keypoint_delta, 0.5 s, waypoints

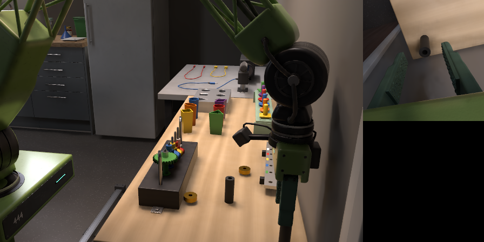R 175 349 514, 0 100 0, 19 0 98, 55. Base. Camera 426, 0 33 94, 100 0 0

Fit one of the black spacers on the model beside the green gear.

R507531500504499522496499477 B500500500
